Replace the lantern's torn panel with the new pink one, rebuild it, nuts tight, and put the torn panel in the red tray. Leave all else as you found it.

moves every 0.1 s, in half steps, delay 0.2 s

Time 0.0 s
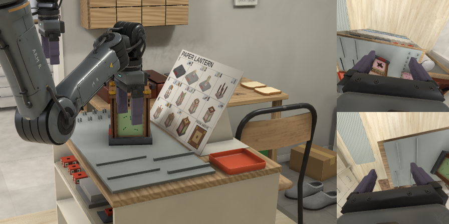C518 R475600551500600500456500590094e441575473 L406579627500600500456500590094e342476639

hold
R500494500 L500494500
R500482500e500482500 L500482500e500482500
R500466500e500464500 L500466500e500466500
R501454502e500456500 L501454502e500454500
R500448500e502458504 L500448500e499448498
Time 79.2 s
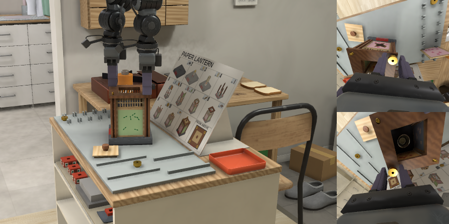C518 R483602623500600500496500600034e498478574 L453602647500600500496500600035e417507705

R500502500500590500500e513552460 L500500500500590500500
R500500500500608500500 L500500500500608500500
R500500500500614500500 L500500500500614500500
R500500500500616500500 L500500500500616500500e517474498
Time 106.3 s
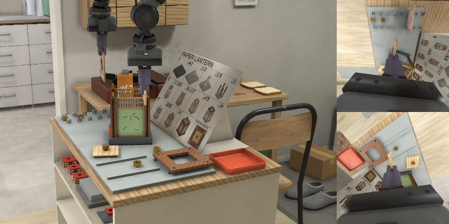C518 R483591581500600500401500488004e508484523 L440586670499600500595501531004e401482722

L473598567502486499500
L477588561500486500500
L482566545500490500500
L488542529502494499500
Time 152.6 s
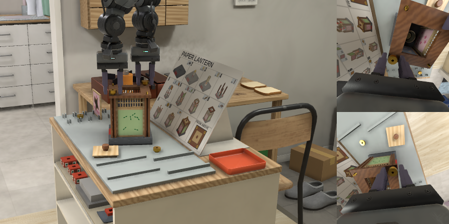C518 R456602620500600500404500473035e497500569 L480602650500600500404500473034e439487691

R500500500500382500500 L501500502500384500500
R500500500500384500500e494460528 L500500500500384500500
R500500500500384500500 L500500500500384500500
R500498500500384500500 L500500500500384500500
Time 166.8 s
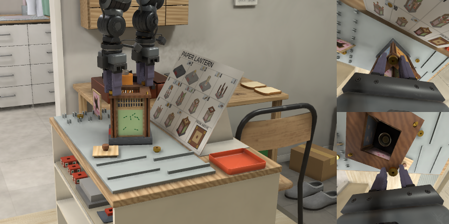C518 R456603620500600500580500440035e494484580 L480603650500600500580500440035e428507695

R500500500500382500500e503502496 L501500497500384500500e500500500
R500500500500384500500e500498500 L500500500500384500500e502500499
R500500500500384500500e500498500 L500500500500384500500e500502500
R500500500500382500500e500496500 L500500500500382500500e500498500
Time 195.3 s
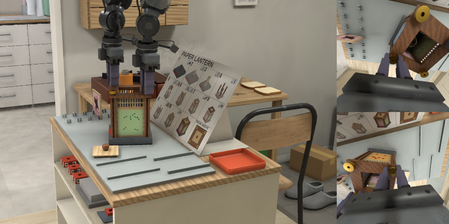C518 R483602623500600500521500402022e499506557 L453602647499600500521500402022e431487701

R500502500500616500500e501498502 L500502500499616498500e500500500
R500502500500616500500e500502500 L500502500500618500500e498504501
R500502500500616500500e501500502 L502502499500616500500e497504499
R500502500500618500500e500502500 L502502499500616500500e500502500
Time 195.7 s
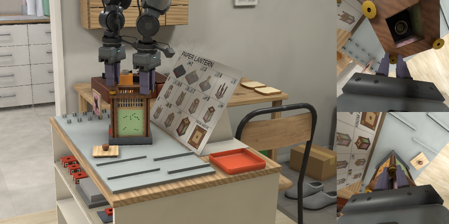C518 R483602623500600500446500416022e499506557 L452602647500600500447500415022e431486701

R500502500500616500500e500500500 L500502500500616500500e498502501
R500502500500616500500e498500501 L500502500499616498500e503498501
R500502500500614500500e498502501 L500502500500614500500
R500502500500600500500e499504498 L502502499500600500500
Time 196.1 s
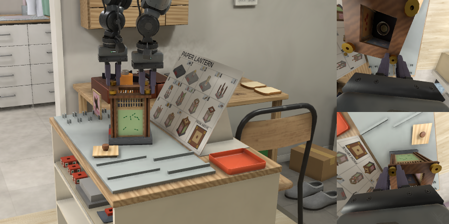C518 R483602623500600500401500488022e499506557 L453603647500600500401500488022e431487701

R500502500500578500513e501498502 L500502500500578500513
R500502500500544500500 L499502498500544500500
hold
hold
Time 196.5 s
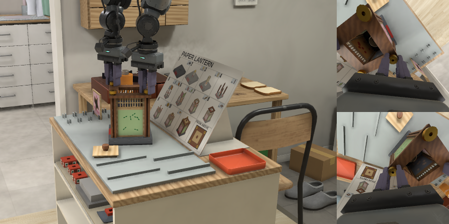C518 R483603623500600500419500559022e499506557 L453603647500600500419500558022e434482698

hold
hold
R500500500500494500500 L500498500500494500500
R500500500500468500500 L500500500500470500500
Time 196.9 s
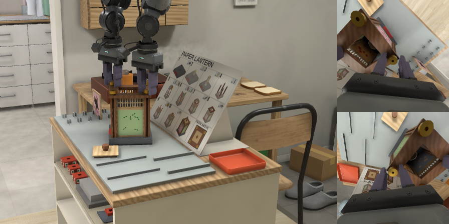C518 R483603623500600500423500564035e499506557 L453603647500600500423500563035e434482698

R500500500500438500500e506478508 L500500500500440500500
R500500500500412500500 L500500500500410500500
R500498500500394500500 L500500500500392500500
R500500500500386500500e506464517 L501500502500386500500
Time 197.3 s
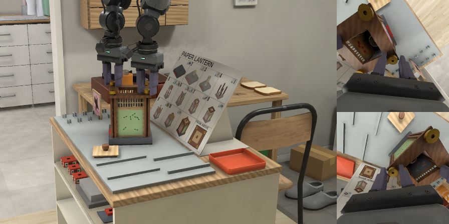C518 R483603623500600500410500543035e499504558 L453603647499600500410499543035e433484699

R500500500500382500500 L500500500502384499500
R500498500500382500500 L500500500502384499500
R499500498500384500500e502464521 L500502500500382500500
R501500502500384500500 L501502502500382500500
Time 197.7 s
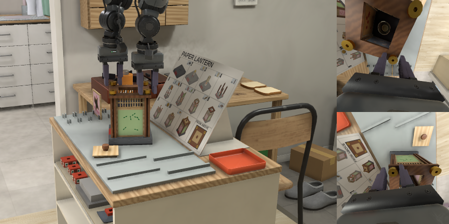C518 R483603623500600500408500461035e501497561 L453603647500600500408500461035e428491702

R501498502500384500500 L500500500500384500500
R498500501500384500500e496464524 L499500498502384499500
R499500498500384500500 L500500500502384499500
R500500500500384500500e496476515 L500500500500384500500
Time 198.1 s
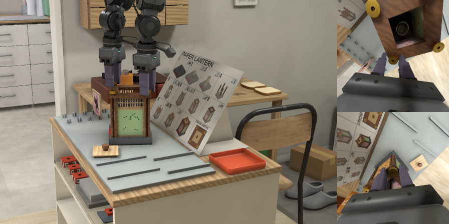C518 R483603623500600500472500404035e501489566 L453603647500600500473500404035e423498705

R500500500500384500500e499494503 L500500500500384500500
R500500500500382500500e501500497 L500500500500384500500
R502500499500384500500e501496502 L500500500500384500500
R500500500500384500500e500498500 L500500500500382500500e496510500
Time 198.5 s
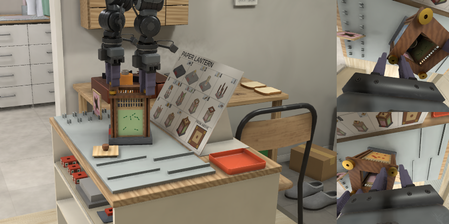C518 R483603623500600500557500418035e500484570 L453603647500600500557500418035e419504705

R500498500500384500500e500500500 L500500500500384500500e504496498
R500500500500384500500e499502498 L503500501502384499500e501500497
R498502501500382500500e498500501 L500502500500382500500e502500499
R499500498500382500500e500500500 L499500498500384500500
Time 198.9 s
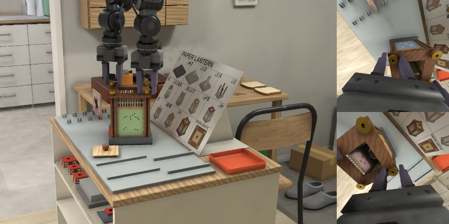C518 R483602623500600500600500492035e500484570 L453602647500600500600500492035e418506705

R500498500500384500500e500500500 L500498500500384500500e502498499
R500500500498384501500e498492505 L499500498500382500500e500500500
R501500502500386500500 L500500500500386500500e503498501
R500500500500402500500 L500500500500402500500e503496501
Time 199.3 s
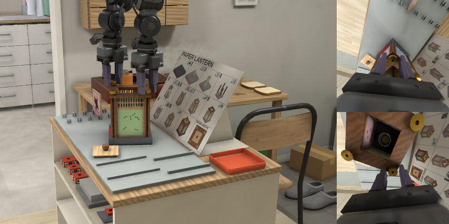C518 R483603623500600500561500580035e500483570 L453603647500600500560500580035e417507705

R500500500500424500465 L502500499500424500465
R500500500500456500500 L500500500500456500500
hold
hold
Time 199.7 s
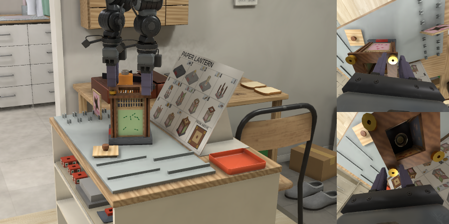C518 R483603623500600500502500600035e499479574 L453603647500600500502500600035e418507705

hold
hold
hold
hold
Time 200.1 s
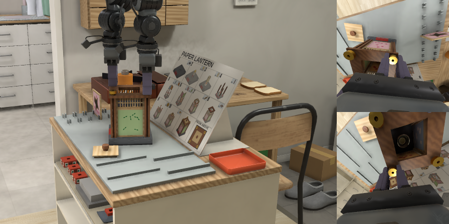C518 R483603623500600500496500600022e498478574 L453603647500600500495500600022e417507705

R500500500500530500500 L500500500500530500500
R500500500500564500500e512532474 L500500500500564500500e512482501
R500500500500590500500e514548462 L500500500500592500500
R500500500500608500500 L500500500500608500500
R502500499500616500500 L500500500500614500500
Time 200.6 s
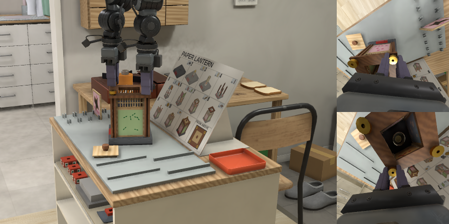C518 R483603623500600500537500593022e500484570 L453603647500600500538500593022e419504705

R502500499501618502500 L500500500500616500500e518470495
R502500499500616500500 L500500500500616500500
R500500500500616500500 L500500500500616500500
R500500500500616500500 L500500500500618500500e521472492
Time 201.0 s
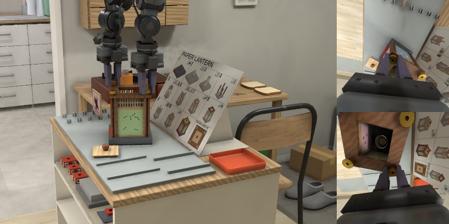C518 R483603623500600500592500540022e501491565 L453603647500600500591500541022e422500705

R500500500500616500500e498524487 L500500500502618499500
R500500500500616500500 L500500500502618499500
R500500500500616500500 L501500502500616500500
R500500500500618500500 L501500502500616500500e522468487
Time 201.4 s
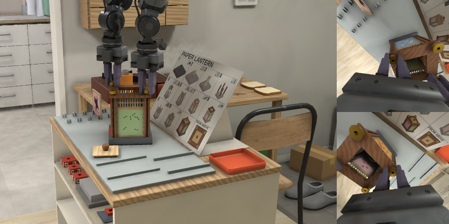C518 R483603623500600500584500445022e500499560 L452603647500600500583500445022e427493703

R500500500500616500500 L502500499502616499500
R500500500500616500500e494526487 L502500499502616499500e509488491
R500500500500616500500e496512493 L500500500500616500500e502498499
R500500500500618500500e499500498 L501500502500616500500e500498500
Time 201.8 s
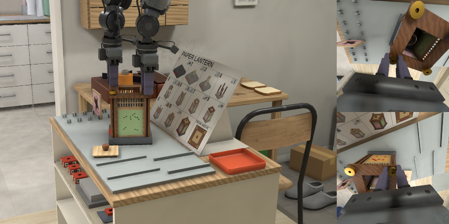C518 R483603623500600500521500402022e499505558 L453603647500600500521500402022e431487701

R500500500500618500500e501496502 L501500502499618498500e498502501
R500500500500616500500e500500500 L500502500499618498500e500498500
R500500500500616500500e502498499 L502500499500616500500e498504501
R500502500500618500500e499502498 L502502499500616500500
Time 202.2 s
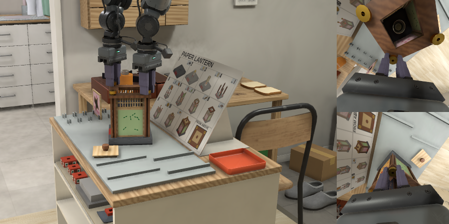C518 R483603623500600500437500422022e499506557 L453603647500600500437500422022e431487701

R500502500500618500500e500500500 L500502500500618500500e500498500
R500502500500616500500e500500500 L500502500499618498500
R500502500500612500500e500502500 L500502500499614498500
R500502500500598500500 L502502499500598500500
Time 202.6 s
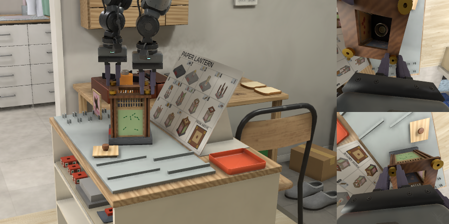C518 R483603623500600500400500500022e499506557 L453603647500600500400500499022e431487700

R500502500500578500512e502498499 L500502500500576500513
R500502500500544500500 L500502500500544500500
hold
hold
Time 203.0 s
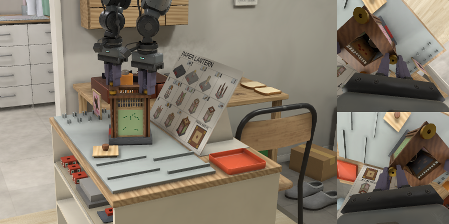C518 R483603623500600500421500561022e499507557 L453603647500600500421500561022e434482698

L499500498
R500500500500500500500
R500498500500496500500 L500500500500494500500
R500500500500468500500 L500500500500470500500
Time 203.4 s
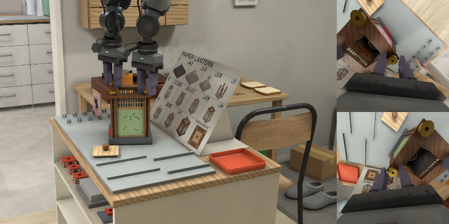C518 R483603623500600500423500563034e499507557 L453603647500600500422500563035e435482697

R500500500500438500500e506478508 L500500500500440500500
R500500500502412499500 L500500500500410500500
R500498500500392500500 L500500500500392500500
R499500498500384500500e506464517 L500500500500384500500
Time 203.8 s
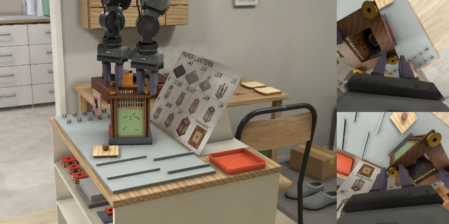C518 R483603623500600500403500526034e500503558 L453603647500600500403500525035e432485699

R501500502500384500500 L501500502500384500500
R502500499500384500500 L500500500502384499500
R498500501500384500500e502464521 L498500501502384499500
R500498500500384500500 L500500500500384500500
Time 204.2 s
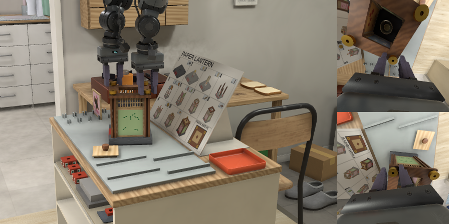C518 R483603623500600500419500442034e501496562 L453603647500600500419500442035e427492703

R501498502500384500500 L500500500500384500500
R500500500500384500500e496462524 L500500500500384500500
R499500498500384500500 L500500500500384500500
R500500500500384500500e496480515 L500500500502382499500
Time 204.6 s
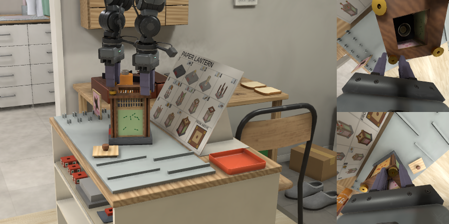C518 R483603623500600500483500401034e501490566 L453603647500600500483500401035e424498704

R500500500500382500500e499496503 L499502498500382500500
R500500500501382502500e502498499 L499500498500384500500
R501500502500384500500e501496502 L501500502500384500500e488520499
R500500500500384500500e500500500 L500500500500384500500
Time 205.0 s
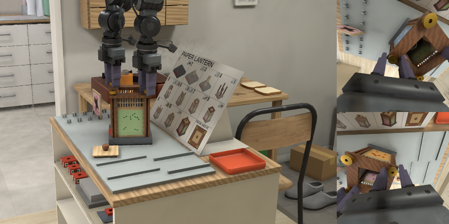C518 R483603623500600500574500433034e500484570 L453603647500600500574500433035e419505705

R498498501500384500500e500500500 L501500502500384500500e497504499
R499500498500384500500e501502497 L500502500500384500500e501502497
R500500500500384500500e500496500 L502498499500384500500e504496498
R500502500500384500500e500498500 L499500498500384500500e502498499
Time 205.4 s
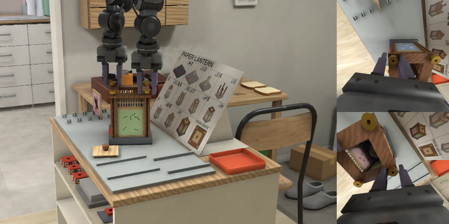C518 R483603623500600500600500503034e500484570 L453603647500600500600500504035e417507705

R500500500500382500500e500500500 L500500500500384500500e499504498
R502500499500384500500e498492505 L500500500500382500500e500500500
R500500500500386500500 L500500500500386500500
R500498500500402500500 L500500500500402500500e500500500
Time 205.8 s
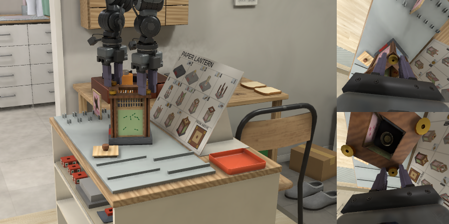C518 R483603623500600500560500580034e500484570 L453603647500600500560500580035e417507705

R500500500500424500466 L498502501498422501465e505490502
R503500501500456500500 L502498499500456500500
R500500500
L500500500
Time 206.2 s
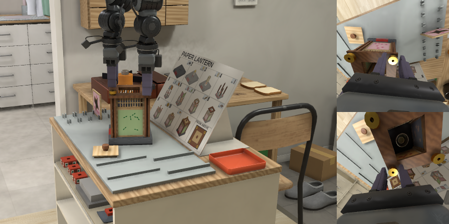C518 R483603623500600500498500600034e498479574 L453603647500600500498500600035e418507705

hold
hold
hold
hold
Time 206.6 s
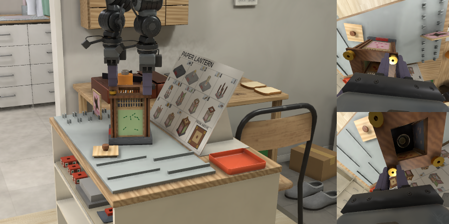C518 R483603623500600500496500600022e498478575 L453603647500600500496500600022e418507705

R500500500500530500500 L500500500500530500500
R500500500500564500500e512536471 L500500500500564500500
R500500500500592500500 L500500500500592500500
R500500500500608500500 L500500500500608500500e517472498
R500500500500614500500e506544468 L500500500500614500500
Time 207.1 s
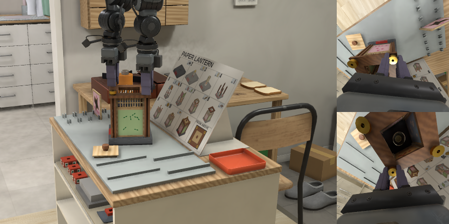C518 R483603623500600500528500596022e499482572 L453603647500600500528500596022e419506705

R500500500501616502500 L500500500500616500500
R500500500500618500500 L500500500500618500500
R500500500500616500500 L500500500500618500500e521472492
R500500500500616500500 L500500500500616500500
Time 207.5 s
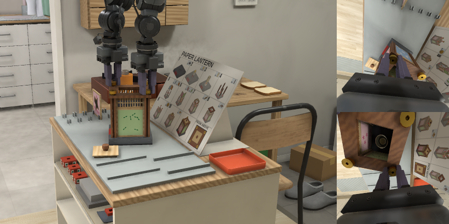C518 R483603623500600500595500530022e501493564 L453603647500600500595500530022e423499705

R500500500500616500500e497524486 L500500500500616500500
R500500500500616500500 L500502500502616499500
R502500499500616500500 L500502500502616499500e524468486
R502500499500618500500 L500502500500616500500
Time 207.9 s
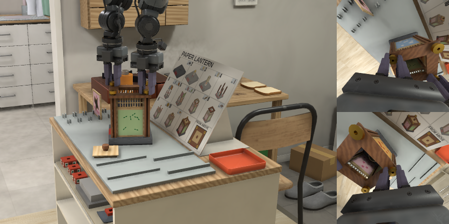C518 R483603623500600500584500445022e500500560 L453603647500600500584500445022e427492703

R500500500500618500500 L501502502500618500500
R500500500500616500500e495524489 L500502500502618499500e508490494
R500500500500616500500e498508496 L500502500502616499500e500504500
R502500499500616500500e500500500 L500502500500616500500e502500499
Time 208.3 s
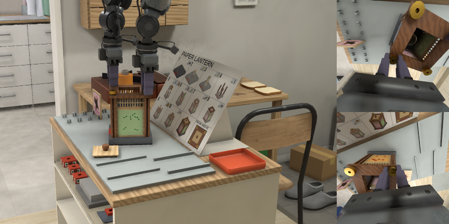C518 R483603623500600500510500401022e499507557 L453603647500600500510500400022e431487701

R502500499500616500500e501498502 L500502500500616500500e500502500
R502500499500620500500e500502500 L500502500500618500500e502500499
R502500499500620500500e500498500 L500502500500620500500e500502500
R500500500500620500500e500502500 L500502500500620500500e496504500
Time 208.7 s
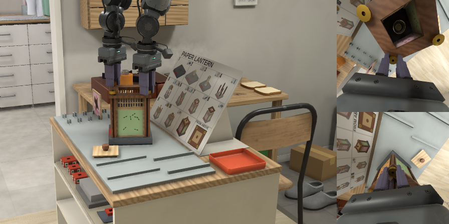C518 R483603623500600500438500421022e499506557 L453603647500600500438500421022e431487701

R498500501500620500500e498502501 L502502499500620500500e503500501
R501502502500620500500e500500500 L500500500500620500500e500502500
R500502500500616500500e500502500 L502500499500616500500e502498499
R500500500500600500500e499504498 L500500500500600500500
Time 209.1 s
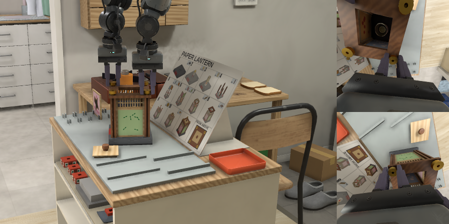C518 R483603623500600500400500499023e499507557 L453603647500600500400500499024e431487701

R500500500500580500500e501496502 L500500500500580500500
R500500500500546500500 L500500500500546500500
L500500500500516500500
hold
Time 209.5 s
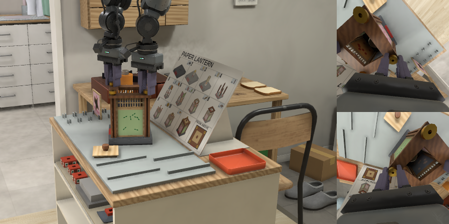C518 R483603623500600500422500563023e499506557 L453603647500600500422500562024e433485699

R500500500500500500500
R500500500500500500512 L500500500500500500512
hold
hold
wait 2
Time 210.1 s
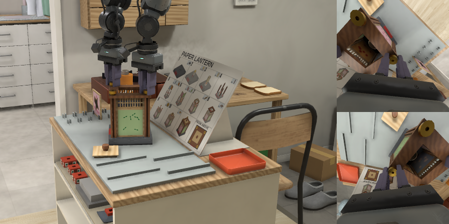C518 R483603623500600500423500563034e499506557 L453603647500600500423500563023e433485699

hold
R500498500 L500498500
R500488500 L500486500
R500474496500498500504e509480496 L499472503500498500496
R499464476500488500500e521456485 L494460514500488500500
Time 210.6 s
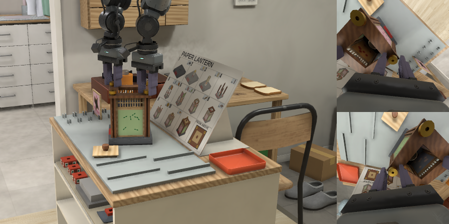C518 R483603623500600500423500563035e499506557 L453603647500600500422500563035e433484699

R495464453500476500500e526454467 L486456530500476500500
R484486432500458500500e521474449 L475476553500460500500
R469516421500444500500e512496445 L464506572500446500500
R449552434498438501500e499518467 L457532580498438501500e418532564
